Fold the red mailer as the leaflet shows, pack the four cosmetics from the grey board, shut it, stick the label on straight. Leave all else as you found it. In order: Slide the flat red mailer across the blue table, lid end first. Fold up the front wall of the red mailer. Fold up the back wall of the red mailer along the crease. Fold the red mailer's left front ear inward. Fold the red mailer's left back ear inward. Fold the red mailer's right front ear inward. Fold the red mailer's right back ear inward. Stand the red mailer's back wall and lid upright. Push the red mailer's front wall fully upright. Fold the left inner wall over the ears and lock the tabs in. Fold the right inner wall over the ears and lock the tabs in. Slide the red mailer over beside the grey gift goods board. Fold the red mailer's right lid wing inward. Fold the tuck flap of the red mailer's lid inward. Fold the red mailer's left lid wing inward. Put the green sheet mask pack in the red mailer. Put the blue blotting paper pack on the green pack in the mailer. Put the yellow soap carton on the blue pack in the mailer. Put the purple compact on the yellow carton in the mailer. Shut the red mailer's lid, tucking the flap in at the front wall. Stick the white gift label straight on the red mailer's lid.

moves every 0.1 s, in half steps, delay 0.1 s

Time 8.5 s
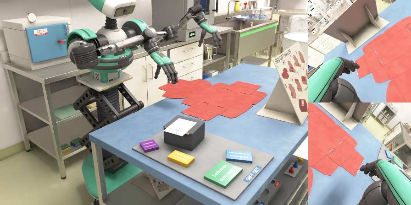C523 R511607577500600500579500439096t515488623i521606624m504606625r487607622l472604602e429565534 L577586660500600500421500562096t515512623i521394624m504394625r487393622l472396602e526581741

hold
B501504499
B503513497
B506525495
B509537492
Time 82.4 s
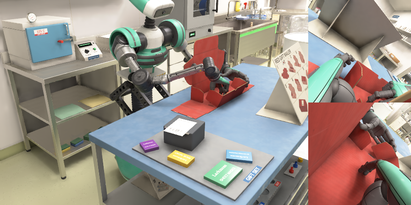C523 R578637588501600498569501572089t515495625i524599625m506600625r490541564l478539558e485611584 L601623615456517412410498545096t524534609i521373609m504373611r487372607l470377586e569637744

R526424486488492488500
R536416479483494484500r500500501
R554430463482496483500r500500501 Lt478497501
R569454450482496483500 Lt478496501
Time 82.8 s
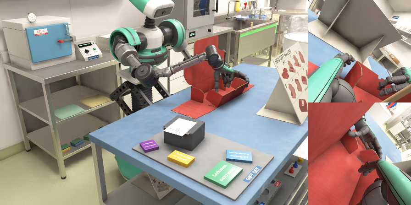C523 R582624586508599492566501576090t515494625i524599625m506599625r490540565l478539559e490603583 L601623615456517412410499544096t525535608i521373609m504373611r487372607l470377586e568638744

R575486442484494486500
R573514443489492490500 Lt477496501
R549548461l501500500
R521568483498498499500
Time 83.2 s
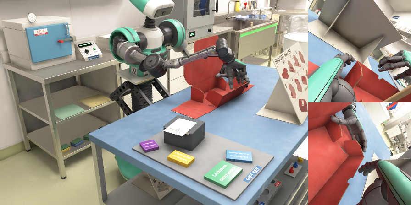C523 R597615575520596481563503578090t515494625i524599625m506599625r490540566l478539559e502591588 L601623615456517412410499544096t526535608i521373609m504373611r487372607l470377586e568638744

R494558504
R476532520 L496530494495502491500
R470514526 L494528493495506491500
R476508524i501500500 L494528493495512491500t476495501
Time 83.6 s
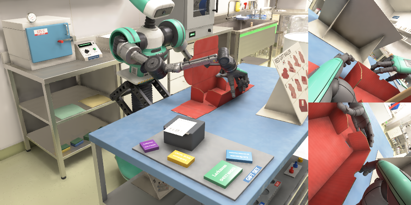C523 R598625574521596480561503579090t515494625i523599625m506599625r490540566l479539559e500597588 L601623615456518412411499545096t526535608i521373609m504373611r487372607l470377586e569637744

R488506512 L493530490495518491500
L494530489495520491500t481495503i500503502m500503502r500504503l501502502
L492534488495522491500t487490507i500508506m500505504r500506505l502507507
R503506499 L488538488495522491500t488488509i500510508r500506504l502508508
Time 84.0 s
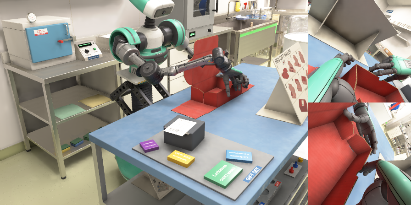C523 R594626577521596480562503579090t515494625i522599625m506599625r490540566l479539559e496601586 L600623614447518417415499553096t526535608i521373609m504373611r487372608l470377586e578629746

Ri502501500 L489538490494514493500t485493506i500504503m500504504r500506504l501502503
R503506497i503501500 L491536491t481495504i500504503m500505504r500505503l501503503
R507502481 L494534493t478496504i501500500
R507496461i503500500 Lt476495504i500499499
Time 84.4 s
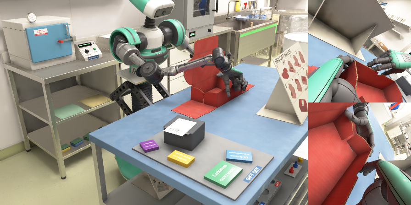C523 R594626577521596480562503579090t515494625i522599625m506599625r490540566l479539559e496601587 L598626613438518423422499563096t538531610i521381616m504378616r487379613l471383592e581627744

R496486441501500503500 Lt476495505i500499499
R479476426505500504500i499499500 Lt475495505
R459464413506500507500 Lt475497504i500502502m500502501r500503503l499502502
R448460412506500507500 L491528496t474494505i500504502m500503501r500505503l499503502
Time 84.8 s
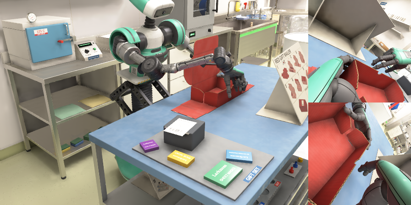C523 R592622566520596481561503579090t515494625i525600625m506599625r490540566l479539559e498595586 L599626613439519423422500563096t542527612i521380615m504382618r487382614l473387596e581627744

R465474442505500504500i499500500 Lr500504503
R489494477 Lt474493506i499505503m500503502r500502501l500503502
Lt474493506i499504502
R504504500499500502500 Lt474493506i499505502m500503501r500503501
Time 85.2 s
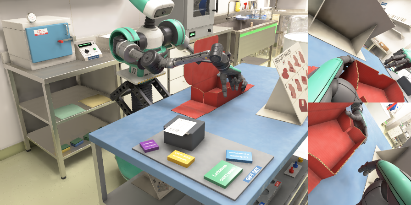C523 R584616554517597484561502579090t515494625i524599625m506599625r490540566l479539559e498587584 L599626613439519423422499562096t542524613i521382616m504384619r487384617l472390598e581627744

Lt474492507i500506503m500503501l500501501
Ri499501500m500494500 L492526494494504493500t474493506m500503501r500502501l500501501
Rt500498499i496503499m499475494
Rt500495499i493505499m499452473 Lt474493506i499505503l500502501
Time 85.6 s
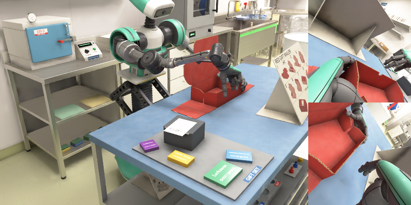C523 R584616554516597484561503579090t515494625i523599625m506598625r490540566l479539559e498588584 L599627613439519423422499562096t542520615i521385618m504387621r488385617l472391599e580627744

Rt500494498m500453457 Lt475493506m500503502r500502501
Ri495503499m501471460 Li500506503l500501501
Rm501490477 Lt475492505
Rt500499500
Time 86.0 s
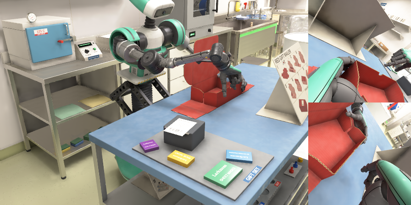C523 R584616555516597484561503579072t515489623i516605624m506546586r490540566l479539559e498588584 L599627613439518423422500562096t542520616i521384618m504387622r488386617l472393600e580628744

Rm500499494
R500504496504500502500t500508502i500498501 Lt474495504
R469502486521500498500t500514502i500492501 Lt474498503i500504502m500502500
R432500475541500497500i500488501 Lt474500503m500501500
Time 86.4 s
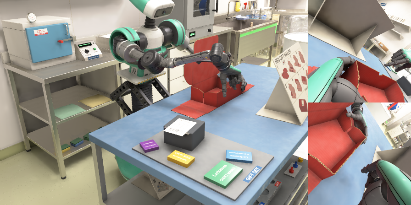C523 R584616554516598485561502579069t515489623i515603625m506543575r490540566l479539559e498587584 L599627613439518423422500562096t542517617i521384618m504388622r488386618l472393601e580628744

R410502470549500494500t500510499i500488497 Lt473502502i499503501
R407506472547502493500t500508494i500490492e441526470 Lt473502502i499503501r500501500
R406512479539506492500t501508495i500494497e419550471 Li500502501
R404516484529512489500t501515500i501487500m500500498r500500498l500500499e402572479 Lt474500502
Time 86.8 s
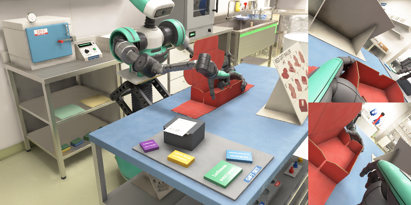C523 R567616551520597515561476575046t515504624i515587623m506543574r490540566l479539559e488591579 L599627613439518423422500562096t542521616i521384618m504387622r488386618l472393601e580628744

R402520488521514488500t500499500i500499496m501500500r499500500l500499500e390580491 Lt474500502m499500500r499500500
R400524491517516486500t499499495r500500501 Lr500499500
R409528493517516488500t500507496i500495499m501500500r500500499l500500499
R417528493514516489500t499498496i499503499m500500501r501500500l500500501
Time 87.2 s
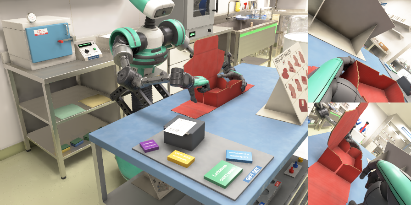C523 R546619549531591529565458563037t516510621i515582618m506543574r490540566l479539559e465607576 L599627613438518423422499563096t542522615i521384618m504387622r488386617l472393601e580628744

R440534496510512492500t500498497i500502499 Lr500501500
R461542498507506494500t498494497r500500501l500500501
R484548497503502497500t500498498 Lt474500502i500502501
R497548497
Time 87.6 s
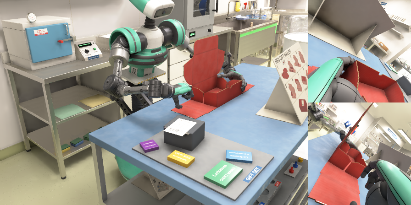C523 R533625549540586532567449554038t515510617i515583617m507543574r491540566l479539560e450616580 L599627613438519423422499563096t542522615i521383618m504387622r488385617l472393601e581628744

R503534499 Lr500499500
R503514499 L488524497
hold
Lr500501500
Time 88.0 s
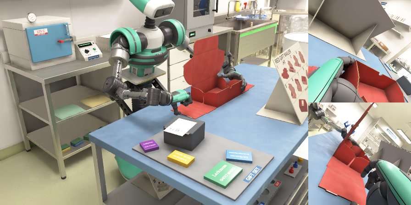C523 R532633549541585533567448553039t515510616i515584616m507543574r490540566l478539560e449618581 L599627613438519424422499563096t543523614i522383618m503387622r488385617l472393601e581628744

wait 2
R501500498
hold
R501500498
hold
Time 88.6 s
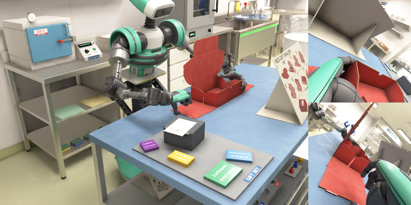C523 R532632549541585533567448553039t515510615i515584616m507543574r490540566l478539560e449618581 L599627613438519424422499563096t543522614i522383618m503387622r488386617l472393601e581628744

hold
R502502501
R503510508
R502516514502502501500
R505514513
R509508509
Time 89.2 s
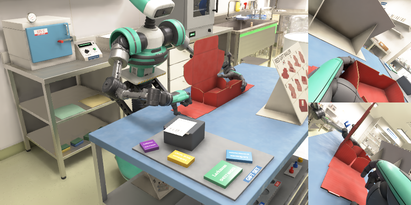C523 R532634550541585533567448553039t515510615i515584616m507543574r490540566l478539560e447619582 L599627613438519424422499563096t543522614i522383618m503387622r488386617l472393601e581628744

R512504508
R512502508
R512502508
R512504508
